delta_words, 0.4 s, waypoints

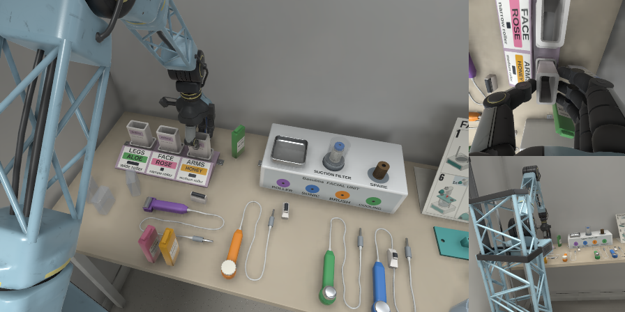R -122 722 711, 1 100 4, 24 -4 97, 33, tips 0 -30 176, 30 28 178, 0 27 178, -30 27 178. Camera 831, 0 75 66, 100 1 0

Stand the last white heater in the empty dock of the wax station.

R right 1 up 1 open 8t500497500i500503500m500504500r500504500
